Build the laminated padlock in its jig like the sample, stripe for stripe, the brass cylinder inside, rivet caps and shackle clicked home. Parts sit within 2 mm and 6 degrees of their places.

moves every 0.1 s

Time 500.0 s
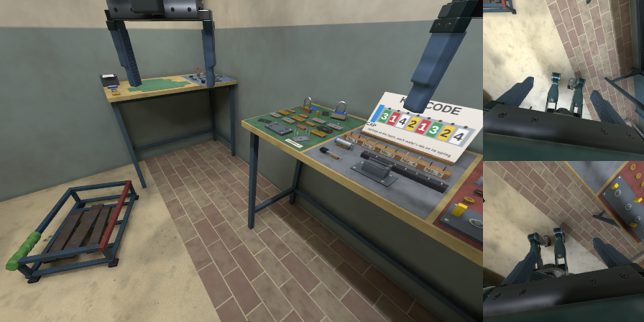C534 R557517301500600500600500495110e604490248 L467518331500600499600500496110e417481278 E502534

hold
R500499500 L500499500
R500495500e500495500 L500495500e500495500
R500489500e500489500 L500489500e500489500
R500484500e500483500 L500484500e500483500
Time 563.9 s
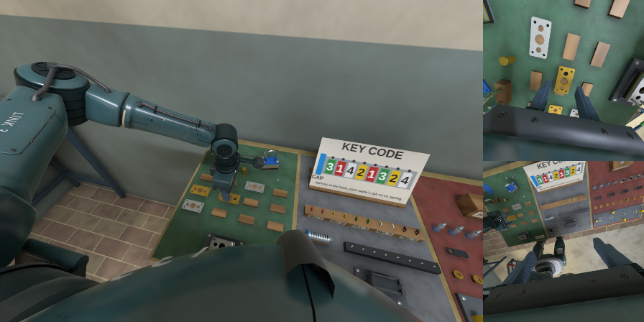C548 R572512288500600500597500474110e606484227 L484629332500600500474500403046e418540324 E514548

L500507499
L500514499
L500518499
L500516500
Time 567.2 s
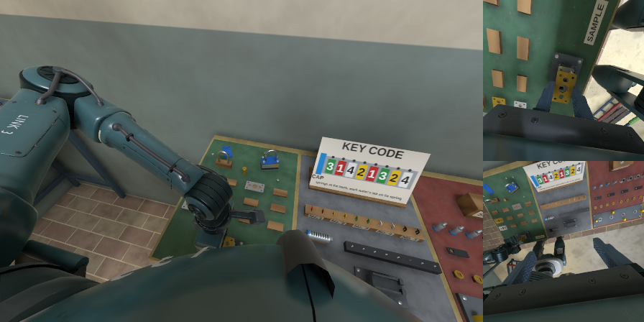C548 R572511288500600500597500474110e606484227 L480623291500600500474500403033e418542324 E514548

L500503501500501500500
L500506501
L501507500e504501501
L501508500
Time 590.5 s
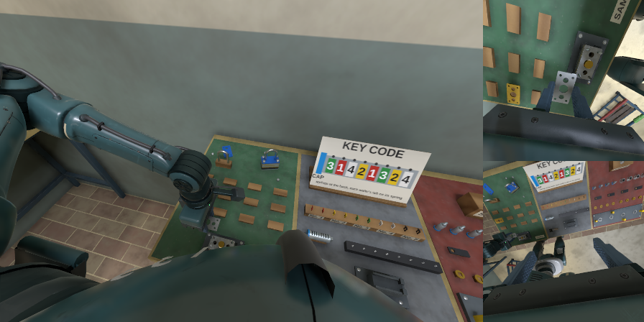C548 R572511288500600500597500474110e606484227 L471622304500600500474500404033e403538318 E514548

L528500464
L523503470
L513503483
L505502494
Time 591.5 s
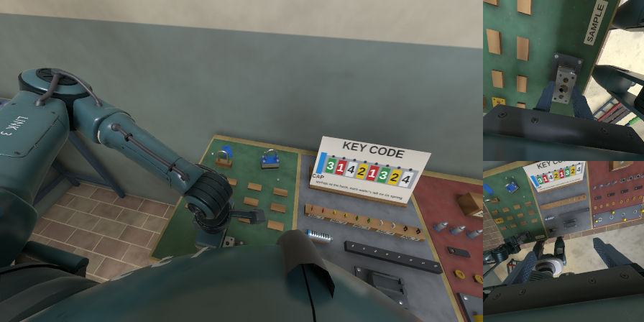C548 R572511288500600500597500474110e606484227 L481623291500600500474500404033e417542323 E514548

L501505501500501500500
L501506501
L500507500
L500510500
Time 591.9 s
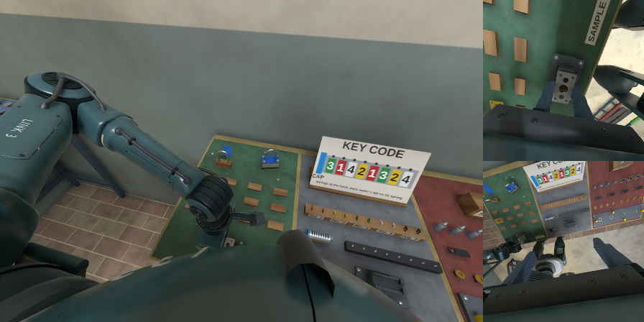C548 R572511288500600500597500474110e606484227 L481626291500600500473500404033e418544323 E514548

L500511500
L500507500
hold
hold
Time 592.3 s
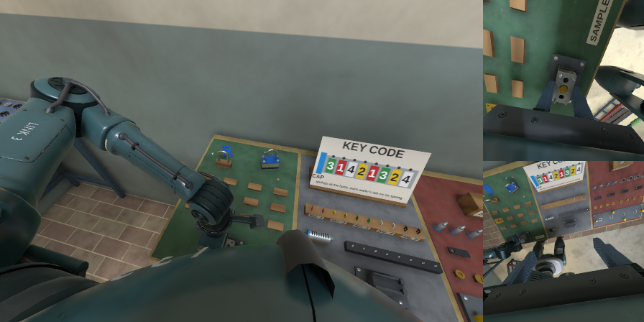C548 R572511288500600500597500474110e606484227 L481628291500600500473500404033e418546323 E514548

L500500500500500500513
hold
hold
hold
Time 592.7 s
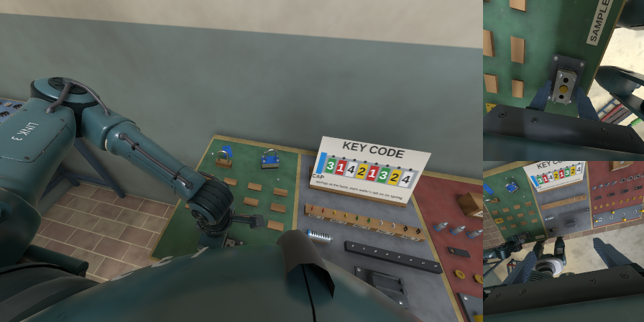C548 R572511288500600500597500474110e606484227 L481628291500600500473500404046e418546323 E514548

L499498501
L498489504
L495480510
L489480524
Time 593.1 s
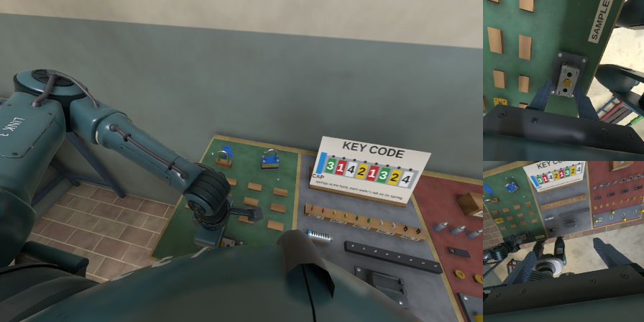C548 R572511288500600500597500474110e606484227 L480624293500600500473500404046e416542323 E514548

L483485537
L479494544e469485487
L479502546e475491487
L479508546e479496489
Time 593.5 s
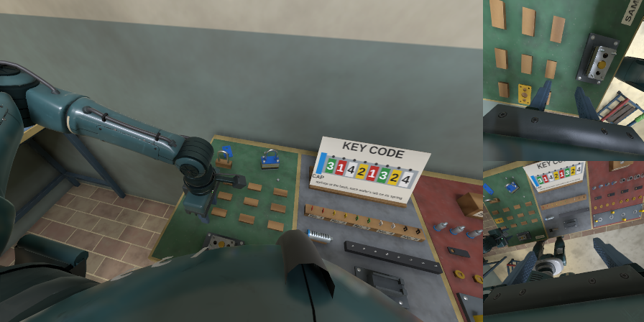C548 R572511288500600500597500474110e606484227 L472621311500600500473500404046e403536318 E514548

L479510546e484499491
L479511546501499500500
L479511544
L481510539
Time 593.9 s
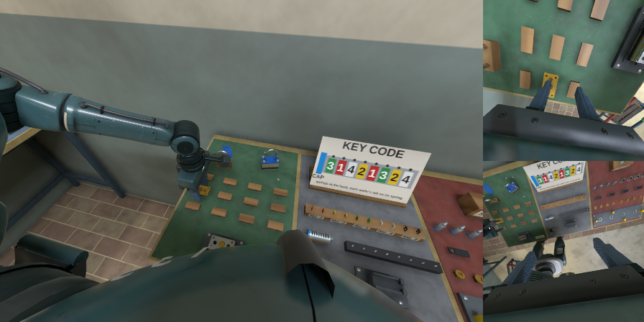C548 R572511288500600500597500474110e606484227 L463626330500600500474500403046e398537315 E514548

L485508532
L492504519
hold
L500500500
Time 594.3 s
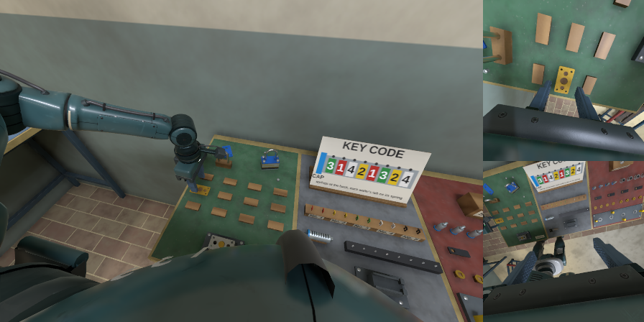C548 R572511288500600500597500474110e606484227 L459628339500600500474500404046e397538314 E514548

hold
L500500500
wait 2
L500507500
L500514499
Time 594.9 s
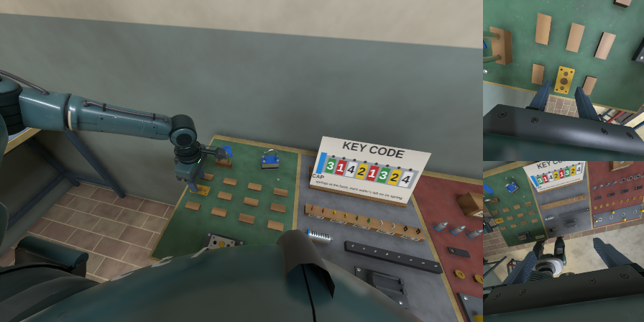C548 R572511288500600500597500474110e606484227 L459628339500600500474500403046e397538314 E514548

L499518499
L499517500
L500514500
L500509499e505501503
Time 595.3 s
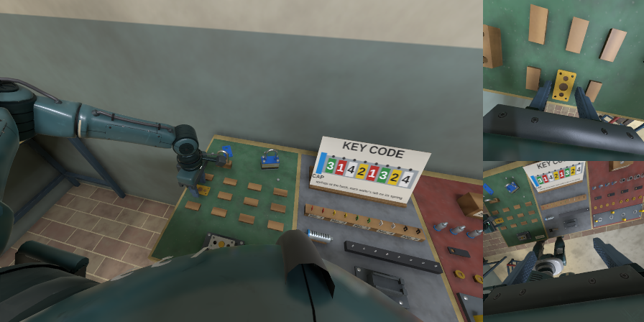C548 R572511288500600500597500474110e606484227 L459636339500600500474500404046e399542315 E514548

L500504500e503498502
Le502500501
L500500500
hold
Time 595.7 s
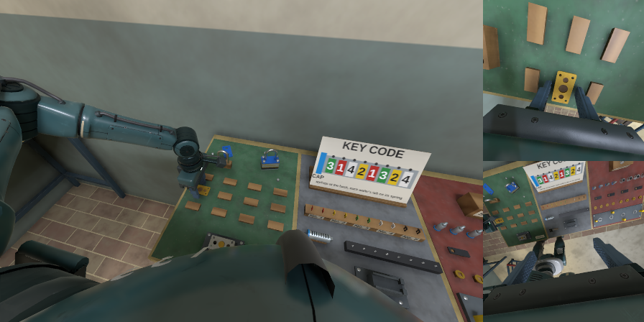C548 R572511288500600500597500474110e606484227 L459637339500600500474500404046e400542316 E514548

L500500500500500500460
L500500500500500500460
L500500500500500500460
L500500500500500500462
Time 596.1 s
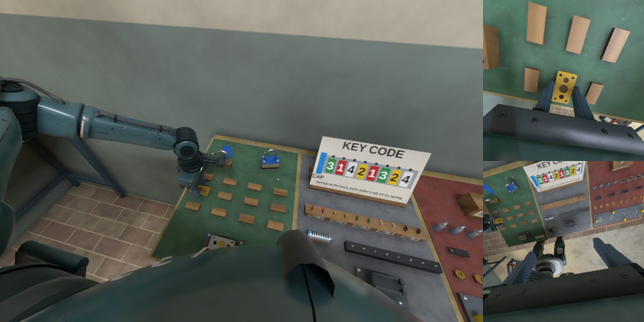C548 R572511288500600500597500474110e606484227 L459637339500600500474500403034e400542316 E514548

hold
hold
L500499499
L503494494
L506487487
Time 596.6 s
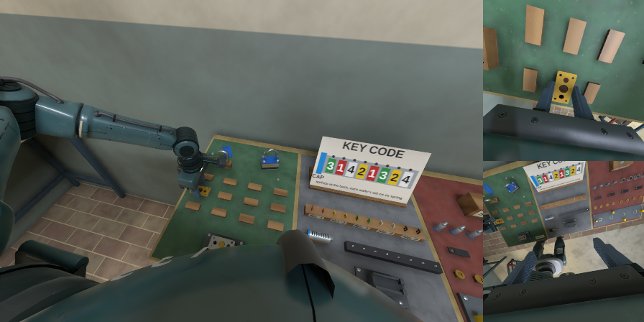C548 R572511288500600500597500474110e606484227 L460635337500600500474500403033e399541315 E514548

L512483475
L516482465
L519482459
L520482457
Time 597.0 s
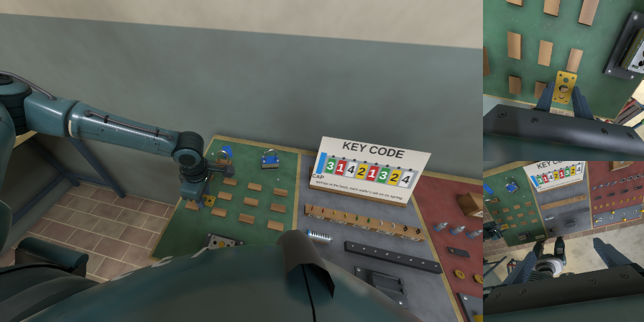C548 R572511288500600500597500474110e606484227 L467627322500600501474501403033e399539316 E514548

L521483455e512494508
L521484455
L521490455
L521496455
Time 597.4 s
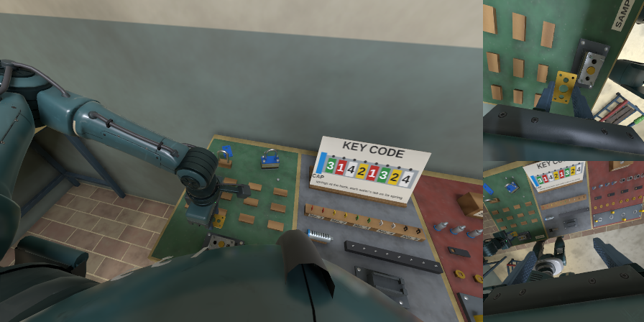C548 R572511288500600500597500474110e606484227 L475621303500600501474501403033e406538319 E514548

L519502459
L515504467
L509503481
L503501493
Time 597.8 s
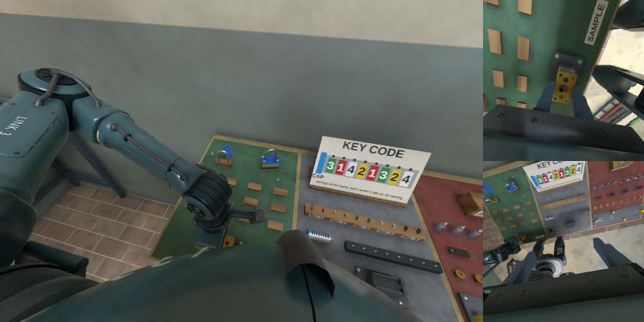C548 R572511288500600500597500474110e606484227 L480622291500600501474501403033e417542323 E514548

hold
hold
hold
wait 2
L500503501
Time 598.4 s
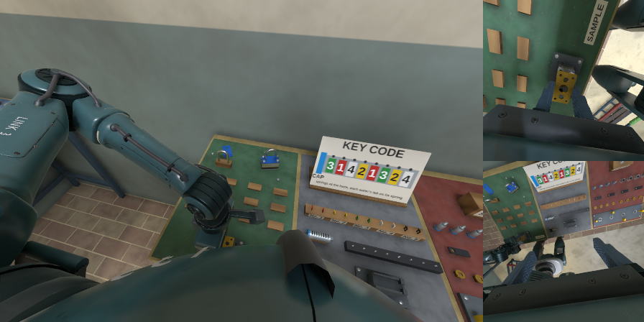C548 R572511288500600500597500474110e606484227 L480622291500600500474500403033e417542323 E514548

L500506501500501500500
L500507500
L501507500
L501508500
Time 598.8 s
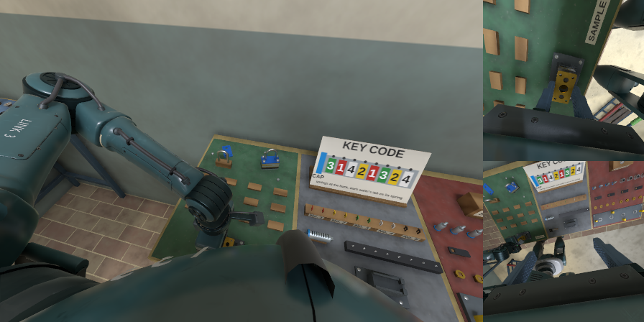C548 R572511288500600500597500474110e606484227 L480625291500600500473500404033e417544323 E514548

L500508500
L500505500
L500502500
hold
hold
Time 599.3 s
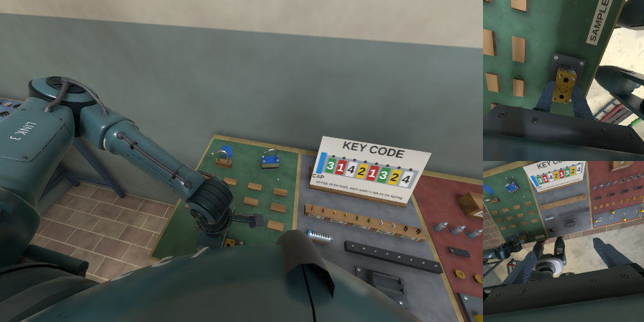C548 R572511288500600500597500474110e606484227 L481627291500600500473500404033e418545323 E514548

L500501500500500500513
hold
hold
hold
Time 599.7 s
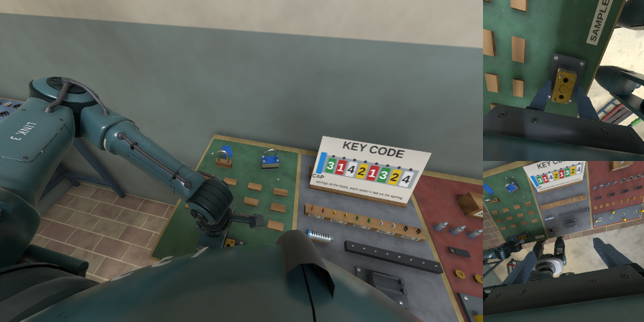C548 R572511288500600500597500474110e606484227 L481628291500600500473500404046e418546323 E514548

L500494504500498500500
L499483512500494500500e492485499
L499478525500487500500e488481497
L500482541500479500500e484482496
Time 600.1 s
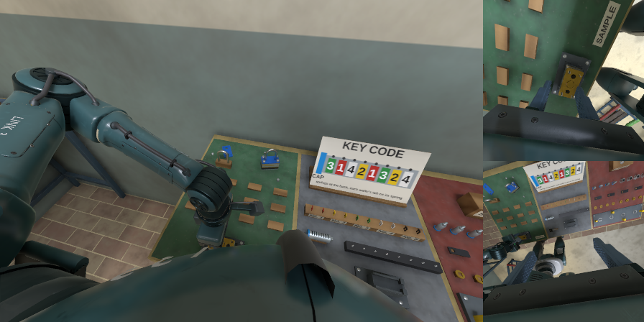C548 R572511288500600500597500474110e606484227 L480623295500600500479500402046e415541323 E514548

L499488552500473500500
L499491556500470500500
L499492555500469500500
L499493553500468499500
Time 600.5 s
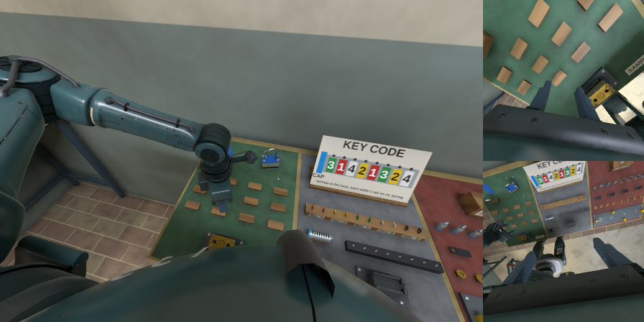C548 R572510288500600500597500474110e606483227 L480617319500600500525500403046e410537321 E514548

L500493551500467499500
L500494550500467500500e506496503
L500494548500468500500
L499494548501468500500
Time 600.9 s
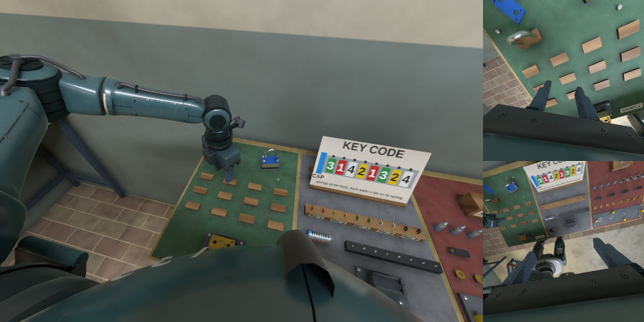C548 R572511288500600500597500474110e606484227 L480615341500600499567499426046e412537322 E514548

L499495548501468500500
L499496550500467500500
L500498551500467500500
L500500553501468500500e527505507
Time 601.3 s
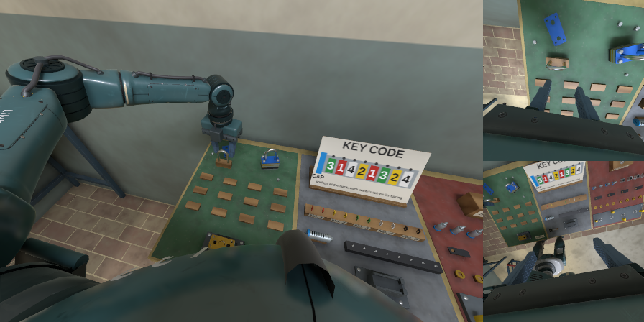C548 R572511288500600500597500474110e606484227 L480614362500600499594500466046e419539324 E514548

L499510551501469500500e533507507
L499527545501471500500
L499537537501475500500
L500538530501480500500
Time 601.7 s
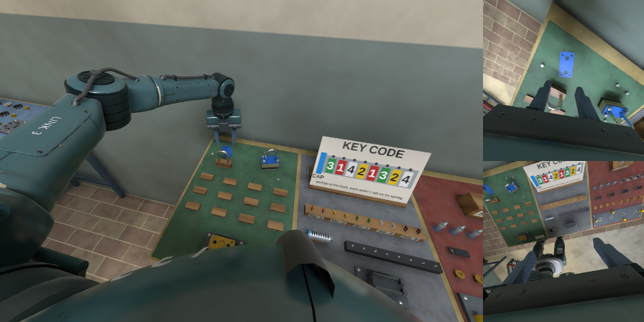C548 R572511288500600500597500474110e606484227 L480621379500600499600500504046e435546326 E514548

L500527520501486500500
L500513508
L500503503
hold
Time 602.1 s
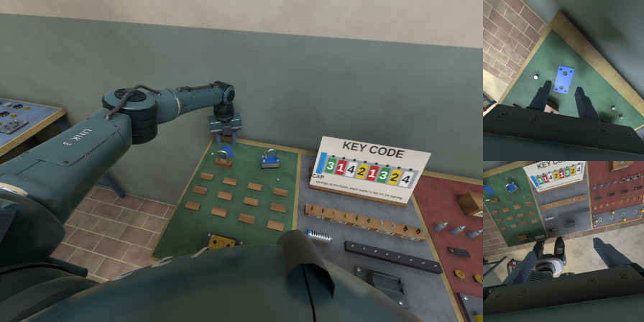C548 R572511288500600500597500474110e606484227 L480630386500600500598500521046e443552325 E514548

hold
hold
hold
L500507500
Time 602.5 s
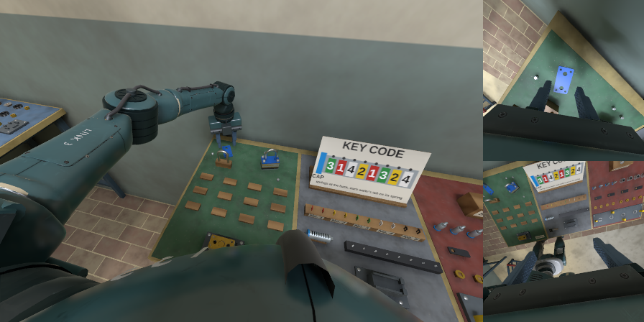C548 R572511288500600500597500474110e606484227 L480630387500600500598500520046e443552325 E514548

L500514500
L501518499
L500517500
L500514500
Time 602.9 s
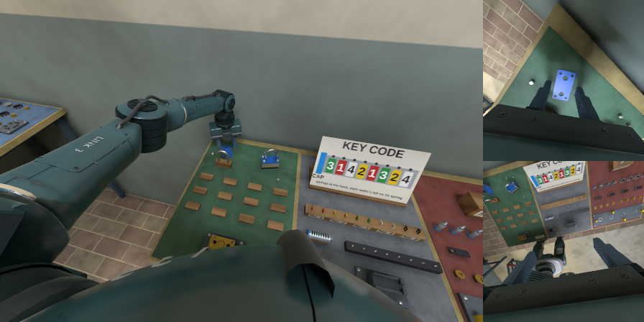C548 R572511288500600500597500474110e606484227 L480637386500600500598500520046e447556324 E514548

L500509500
L500504500
hold
hold
L500501500500500500460
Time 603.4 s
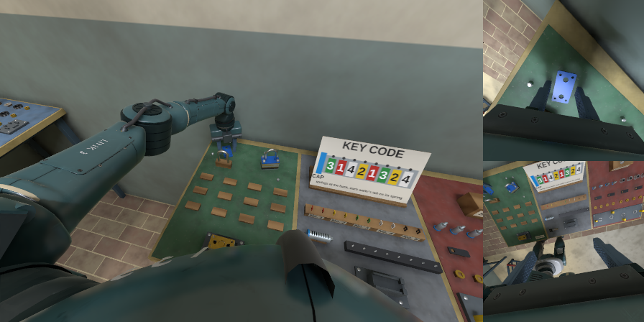C548 R572511288500600500597500474110e606484227 L480639386500600500598500520046e449558323 E514548

L500501500500500500460
L500501500500500499460
L502501500500500499463
hold
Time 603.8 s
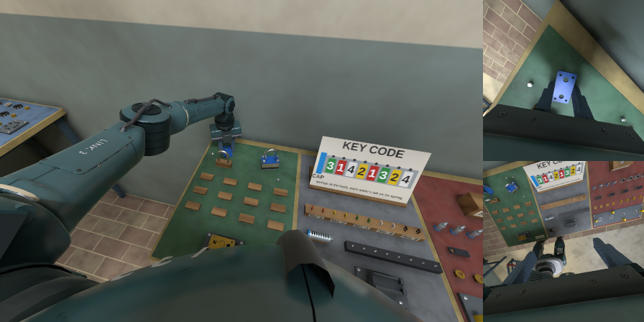C548 R572511288500600500597500474110e606484227 L480639386500600500598500520033e448558323 E514548

hold
L500499500500501500500
L500491499500504500500
L500480496500507500500
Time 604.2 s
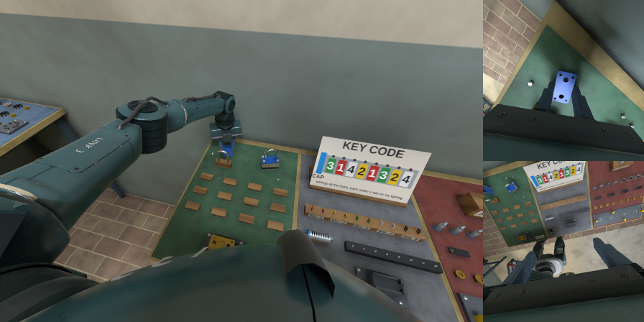C548 R572511288500600500597500474110e606484227 L480638386500600500598500518033e447557324 E514548

L500466490500513500500e468473507
L500457484500519500500e463467506
L499453479499523500500e465466503
L500457473499526500500
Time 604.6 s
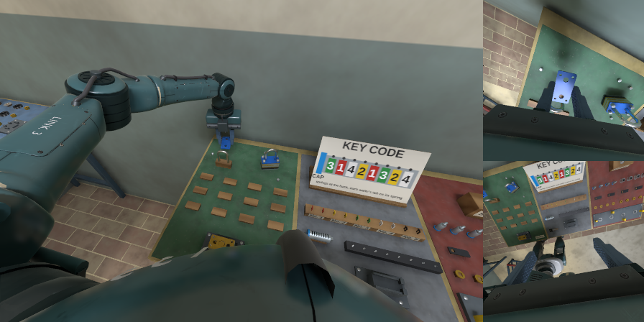C548 R572511288500600500597500474110e606484227 L480619379500600500599500488033e433545326 E514548

L500472462500529500500
L500489452500530500500
L500498448499531501500
L501501449499531501500e478494494
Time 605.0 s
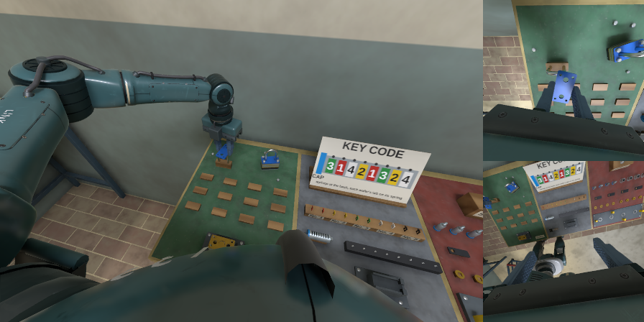C548 R572511288500600500597500474110e606484227 L480614359500600500584500446033e418539324 E514548

L501503450499531501500e482494495
L501505450499531500500
L500506450500531500500
L500507450500531500500
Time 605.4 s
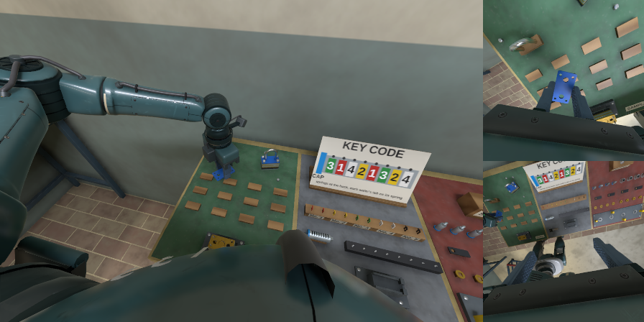C548 R572511288500600500597500474110e606484227 L480615338500600501552500415033e411537321 E514548

L500507449500531501500
L501507448499530501500e497501499
L501507448499529500500e502498501
L501508447499528500500e505500502
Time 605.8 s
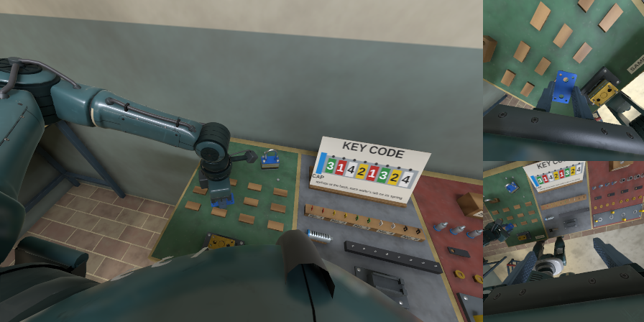C548 R572511288500600500597500474110e606484227 L480618318500600500515500401033e410538321 E514548

L501508447500526501500
L501508448500524501500
L500509454500520500500
L500508463499514500500
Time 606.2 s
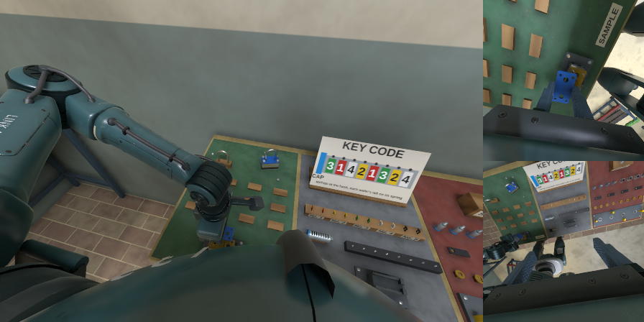C548 R572511288500600500597500474110e606484227 L480622295500600501477501403033e415541323 E514548

L500505479499507500500
L501501493
L500500499
L500500500500500500500
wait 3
L500503501
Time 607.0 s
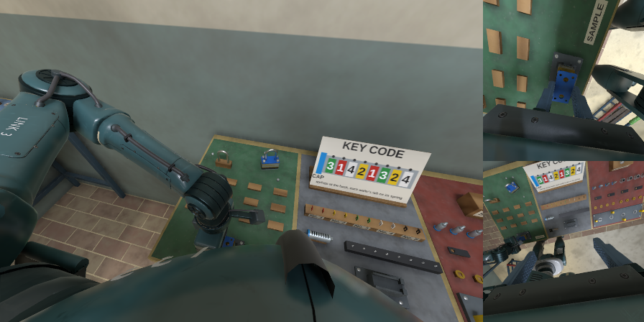C548 R572511288500600500597500474110e606484227 L480623291500600500474500404033e417543323 E514548

L500506501
L500506501
L500506500
L500506500
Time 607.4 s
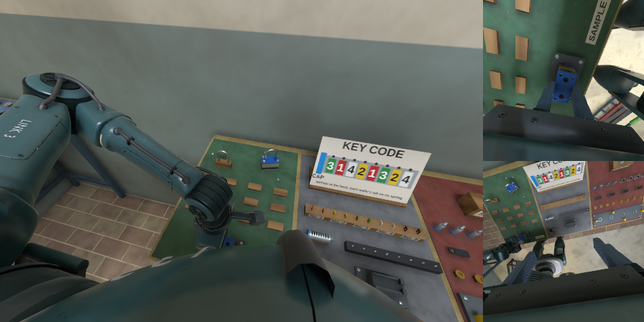C548 R572511288500600500597500474110e606484227 L480625291500600500474500404033e417544323 E514548

L500506500
hold
L500501500
hold
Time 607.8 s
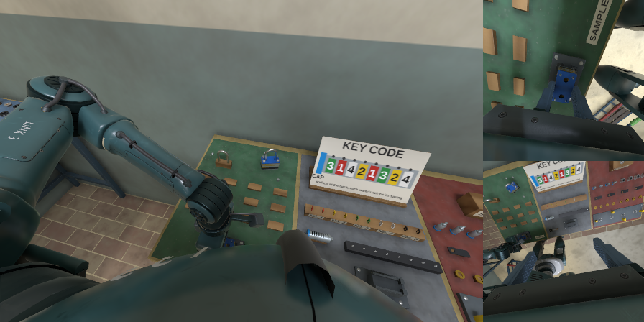C548 R572511288500600500597500474110e606484227 L480627291500600500474500404033e417545323 E514548

hold
L500500500500500500510
L500500500500500500508
hold
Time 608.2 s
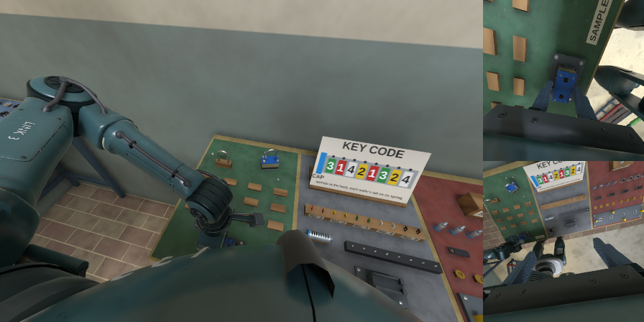C548 R572511288500600500597500474110e606484227 L480627291500600500474500404041e417545323 E514548

hold
L499495505
L498485514500499500500
L495481527500498500500
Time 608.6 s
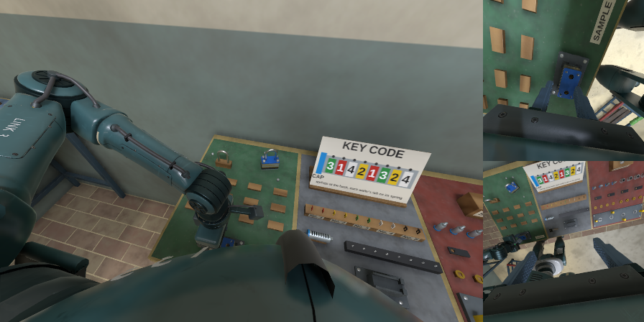C548 R572511288500600500597500474110e606484227 L480623295500600500474500403041e415543323 E514548

L492484542500497500500
L491489552500496500500e479483492
Re500498500 L490492556500496500500e484486493
L490493556500496500500
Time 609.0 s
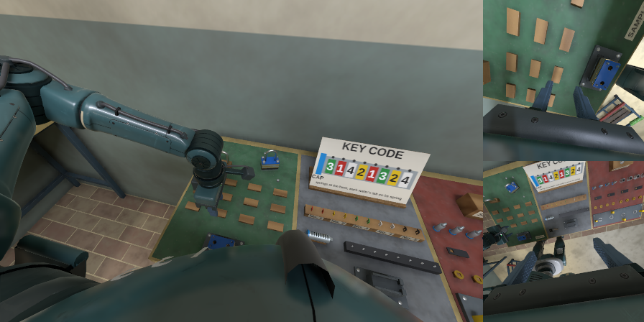C548 R572512288500600500597500474110e606484227 L476619317500600500480500402041e407536320 E514548

L490493556500495500500
L490492556501495500500
L490493556501495500500
L490493556500495500500
